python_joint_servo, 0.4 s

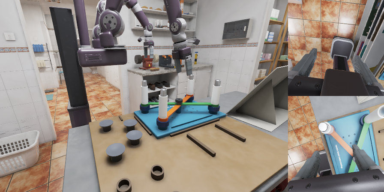R joints 24 16 32 113 40 7 121, 393 -320 1077, 24 -2 -97, -8 -100 0, 80. L joints -1 16 28 96 0 39 1, 439 180 1137, 0 0 -100, 0 -100 0, 94. Torso joints 886. Base. Camera -108 -884 1192, 40 86 -32, 90 -43 -2
right.servo_j([0.425, 0.285, 0.560, 1.972, 0.695, 0.125, 2.116])
right.gripper.move(0.080)
left.servo_j([-0.021, 0.284, 0.495, 1.684, 0.001, 0.679, 0.021])
left.gripper.move(0.094)
torso.move(0.886)
base.move(0.000, 0.000, 0.000)

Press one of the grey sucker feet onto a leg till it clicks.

right.servo_j([0.597, 0.397, 0.249, 2.317, 0.112, 0.147, 2.557])
left.servo_j([-0.022, 0.275, 0.496, 1.686, 0.000, 0.685, 0.021])
torso.move(0.883)
